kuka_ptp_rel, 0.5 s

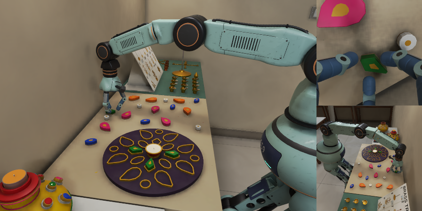R joints 18 69 34 3 68 -39, 643 -216 788, 0 1 -100, 94 34 0, 33, tips 0 -25 146, 21 12 146, -21 12 146. Torso joints 249. Base. Camera 350 611 1209, 10 -90 -43, -99 -12 3

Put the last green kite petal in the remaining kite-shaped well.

PTP_REL {A1 -0.03, A2 0.76, A3 -0.57, A4 0.00, A5 -0.19, A6 0.02}
GRIP(33.0)
